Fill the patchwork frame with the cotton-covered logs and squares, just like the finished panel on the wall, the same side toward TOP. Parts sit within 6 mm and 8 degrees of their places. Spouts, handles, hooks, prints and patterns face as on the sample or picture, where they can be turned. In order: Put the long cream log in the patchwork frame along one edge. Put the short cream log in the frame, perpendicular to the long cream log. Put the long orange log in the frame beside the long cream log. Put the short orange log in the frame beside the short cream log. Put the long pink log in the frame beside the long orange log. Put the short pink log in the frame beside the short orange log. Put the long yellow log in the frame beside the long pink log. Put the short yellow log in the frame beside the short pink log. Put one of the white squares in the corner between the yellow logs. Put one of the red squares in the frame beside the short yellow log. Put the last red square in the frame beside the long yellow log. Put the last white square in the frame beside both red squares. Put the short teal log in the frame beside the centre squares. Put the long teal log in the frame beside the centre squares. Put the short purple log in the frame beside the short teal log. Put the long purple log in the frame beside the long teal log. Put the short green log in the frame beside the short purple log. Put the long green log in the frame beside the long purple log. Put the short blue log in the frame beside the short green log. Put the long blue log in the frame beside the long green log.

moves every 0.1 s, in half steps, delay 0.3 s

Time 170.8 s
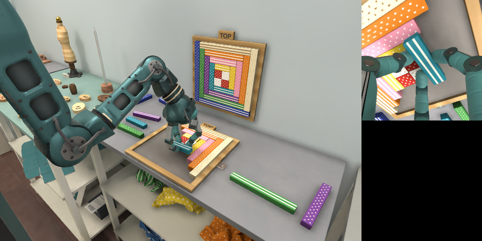C531 R495606389501600500401501514026t500479651i521512652m483510651e438568345

hold
Rt500504499
R500500500
hold
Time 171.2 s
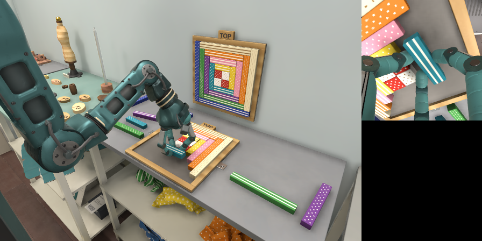C531 R492608388500600500401500516027t500479651i521512652m483510651e434569342

R501500498500502500500
R501500498500504500500
R501506498500504500500
R501514498500504500500
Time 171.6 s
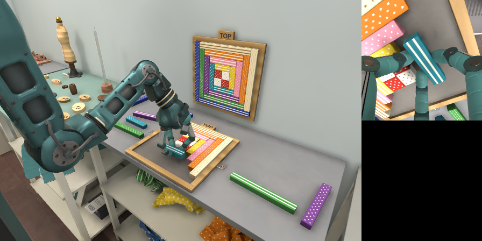C531 R492608388500600500401500516027t500479652i521512652m483510651e434569342

R501520498
R500522500
R500518500t500502499i494497498m502499499
R500510500t500497500i499499499m497502500
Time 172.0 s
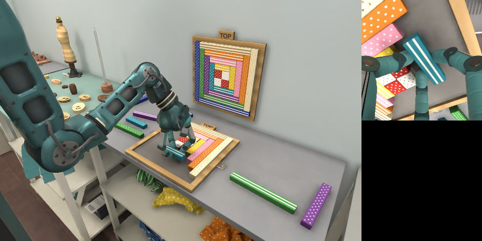C531 R492610388500600500402500519027t500479652i521512652m483510651e435569342

Rt500493500i503502500m492504501
Rt500492501i504503501m492505502
R498494499508498491500t500493501i504503501m492505502
R498486499519498482500t500497501m496502501
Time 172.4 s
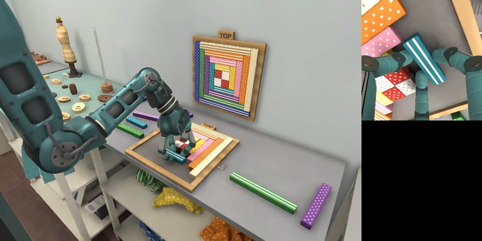C531 R492614388500600500402500519029t500477652i522513652m482510651e434569341

R496484499523496480500i501501500
R494486500519496485500
R499492504511498491500
R505498510
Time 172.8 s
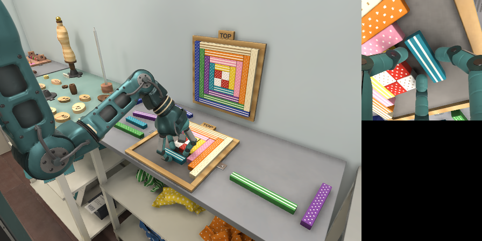C531 R492612388508599509402506518043t500470653i526515653m474515653e431569337

R515500516
R524500524
R523500523
R515500516
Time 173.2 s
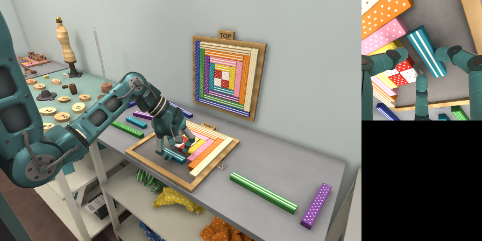C531 R493610390513598515402511517043t500470653i526515653m474515653e427569333

R506500508
hold
hold
R498500496i498499500
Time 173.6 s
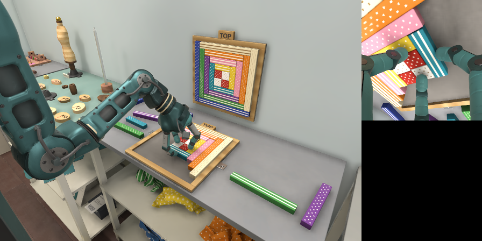C531 R497610394513598515402510517044t500470653i527516653m474515653e431569338

R494500492i497498499
R492498491
R494494495i499500500
R496488499
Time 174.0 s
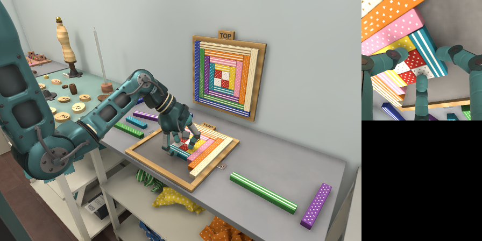C531 R496610393513598515402510517044t500470653i527515653m474515653e431569338

R493482505500496500500
R479482524497486500500
R462488544493474499500i501500500
R442494566490460499500
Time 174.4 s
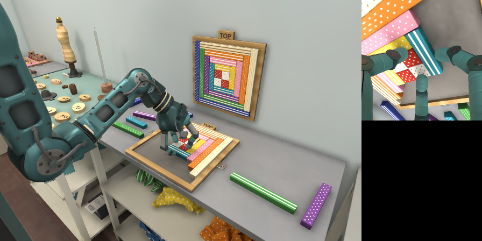C531 R495608392513598515402511517043t500470653i525515653m474515653e430569336

R429498581487450499500
R421500590486444501500
R419500592486442504500
R419500592488442505500
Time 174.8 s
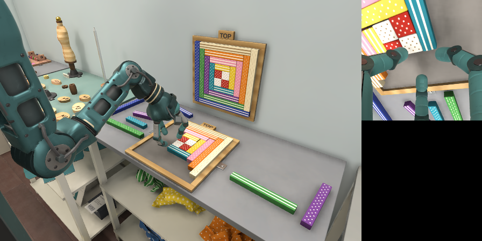C531 R485606403511599513401512494043t500470653i526515653m474515653e431569338

R419500592490444505500
R421502590492444506500
R426506584492448506500
R442512566495458506500
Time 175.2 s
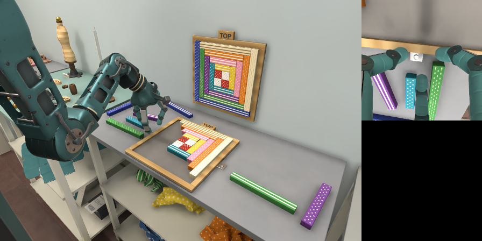C531 R468606422506600505412508452044t500470653i526515653m474515653e433568348

R460518545496472505500
R479516524500486503500
R492508509502494501500
R498504499
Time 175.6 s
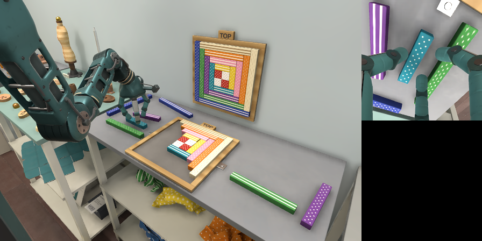C531 R453608438501600500434501425044t500470653i526515653m474515653e432566360

hold
hold
hold
R500502500
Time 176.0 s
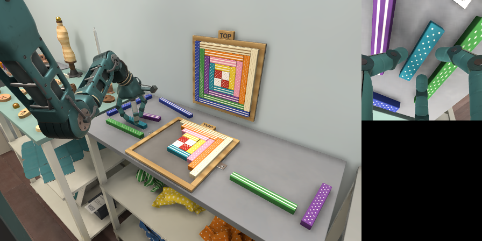C531 R451610440501600500437501422044t500470653i526515653m474515653e432565362

R499506502
R499516502499500502500
R499522502t500504500i497498500m503499500
R500520500t500506500i492496500m507496500
R500514500t500506500i495497500m505497500
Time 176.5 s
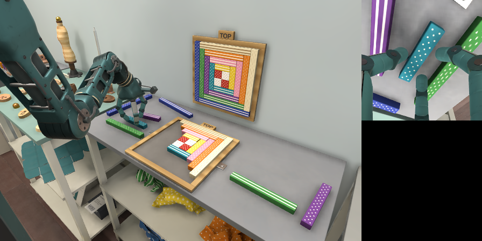C531 R451611440500600500437501422044t500470653i526515653m474515653e432565361

R500508500t500506500i495497500m505497500
Rt500501499i498499499m501499499
Rt500504498i494497498m505497498
R500500500t500507497i490494496m509495496
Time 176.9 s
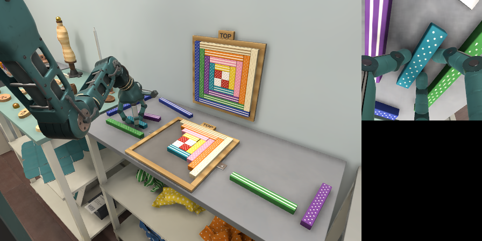C531 R451615440500600500437500422032t500475653i521512653m479512653e432565361

R500496500t500509496i489494495m511494495
R500488500
R501472498500502500500t500510496
R503458497500506500500
R511458491500516500500
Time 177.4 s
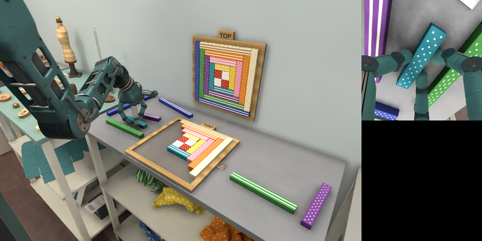C531 R451615440500600500437500422028t500476652i519511652m481511652e432565361

R520468483500526500500
R531482474500540500500
R539494468500550500500
R542500465500554500500
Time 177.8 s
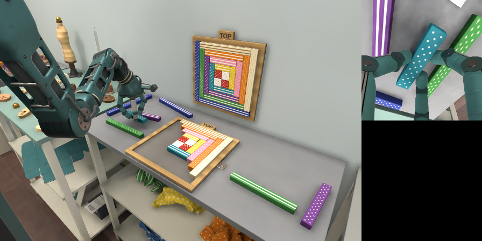C531 R452607439500600500433500426027t500477652i518511652m481511651e432565362

R542500465500556500500
R542500465498556499500
R542500465497556500500
R542500465499556502500t500509497i491494496m508494497
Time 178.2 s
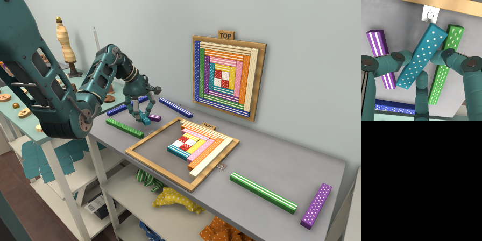C531 R460605433500600501412500453027t500477652i518511652m481511651e434565361

R542500465500556500500i491494496m508494497
R542500465498556499500i492493496m508494497
R542500465498556499500i492493496m508494496
R542500468498554499500t500510496i492493496m508494496
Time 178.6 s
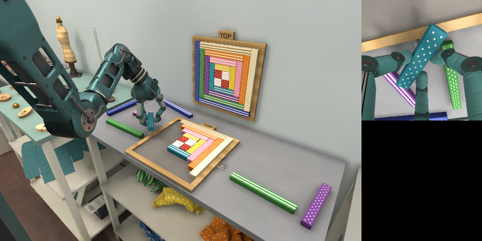C531 R469605425499600501400499493027t500476652i518511652m481511651e436565362

R540502466497554500500i492493496m508493496
R538506466499550502500i492493496m508493496
R532510472500542500500i492493496m508493496
R522514482500530500500i492493496m507493496
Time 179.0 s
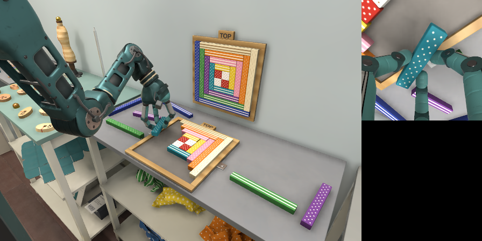C531 R478605418500600501406500534027t500476652i518511652m482511652e439564363

R512516489498516499500i492493496m507493496
R504510495498506499500i492493496m507493496
R500504500i492493496m507493496
Ri492493496m507493496
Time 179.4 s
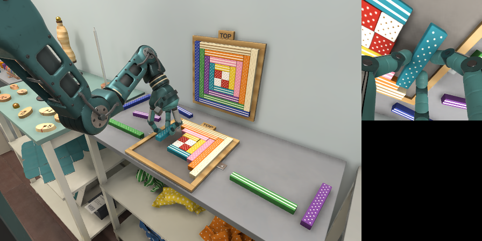C531 R485607412499600501421499561027t500476652i518511652m482511652e443563364

Ri492492496m507493496
Ri492492496m507493496
Ri493492496m507493496
Ri493492496m507493496
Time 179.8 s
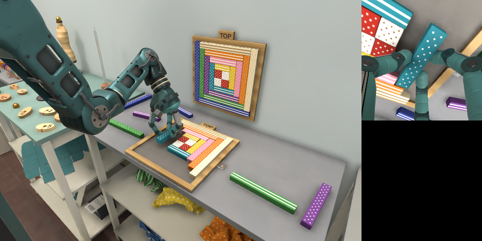C531 R485609412500600500423500564027t500476652i518511652m482511652e443563364

Ri493492496m507493496
R500502500i493492496m507493496
R497508500i493492496m507493496
R497514500i493492496m507493496
R500520500500498500500i493492496m506493496
R500522500t500507497i495494497m505494497
R500514500t500502499i498498499m502498499
R500506500t500499500i501500500m499500500
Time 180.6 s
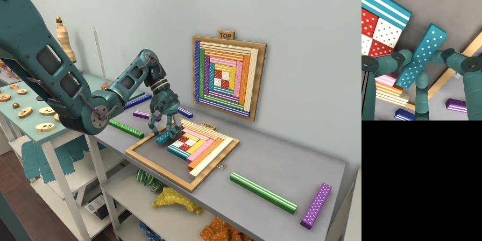C531 R485610412500600500423500563027t500476652i518511652m482511652e443563364

Rt500499500i501501500
R500498500498500499500t500499500i502501500m498501500
R499494502491500489500t500498500i502501500m498501500
R497488503483502480500t500496500i503502500m497502500
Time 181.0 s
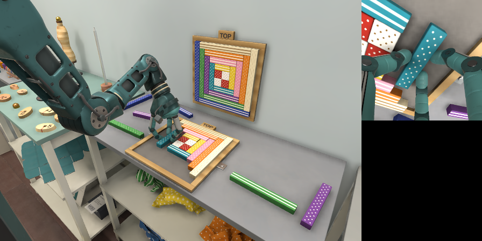C531 R485613412500600500422500563029t500475652i519511652m481511652e443563364

R493488505482502478500
R496490505486500482500t500499500i503502500m497502500
R503494500492500491500
R509498492497500497500i502501500
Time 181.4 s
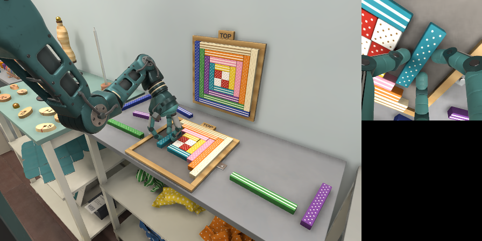C531 R485612412507600494423510563034t500473652i521512652m479512652e442562366

R520500483
R530500478
R527500481
R516500488
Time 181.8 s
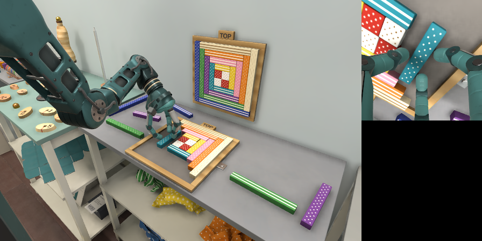C531 R485611412516598487424520562039t500471652i524514652m476514652e441562368

R507500495
Rm499500501
hold
hold
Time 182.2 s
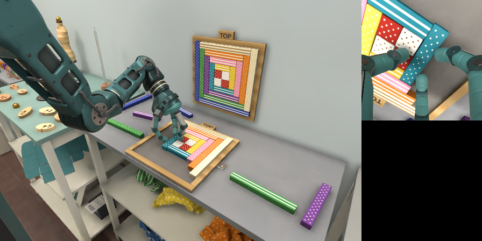C531 R490611408515598487424520562040t500472652i525514652m476514652e442562366

R499500502
R493500505
R492498506
R493494508
R495486506
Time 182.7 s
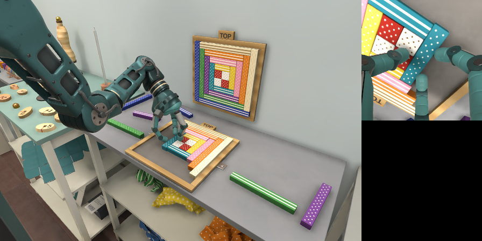C531 R490611408515598487424520562041t500471652i525514652m475514653e442562366

R493478508500496500500
R485480526500488503500
R472486550501478508500t500498500i501501500m499501500
R457494576502466513500
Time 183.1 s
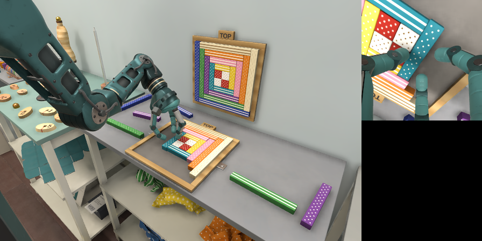C531 R489609409516598487424520562041t500471652i525514652m475514653e442562367

R446498594504456514500
R440500604504450514500
R437500607505450512500
R440504604507452514500
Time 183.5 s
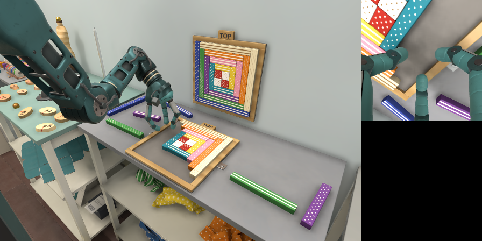C531 R482606422512599491412515546043t500470652i526515652m474515653e441560372

R444506597508454512500
R455512578508462509500
R468518554506474505500
R483516528505486504500
